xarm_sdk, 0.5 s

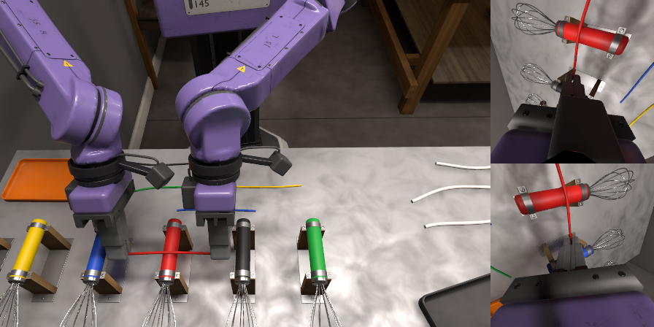R 671 -233 93, 46 -7 -89, 88 -13 46, 4. L 694 -81 92, 46 -8 -88, -87 12 -47, 4. Camera 903 -62 579, -59 6 -80, 15 99 -3
right.set_servo_cartesian([671.3, -233.3, 92.7, 152.5, -0.2, 81.4])
right.set_gripper_position(33)
left.set_servo_cartesian([694.3, -81.4, 92.4, -152.0, -0.7, -98.1])
left.set_gripper_position(33)

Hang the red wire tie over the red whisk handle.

right.set_servo_cartesian([677.2, -207.3, 52.5, 156.4, -8.4, 85.0])
right.set_gripper_position(56)
left.set_servo_cartesian([691.1, -107.3, 50.3, -152.8, -13.3, -101.8])
left.set_gripper_position(57)
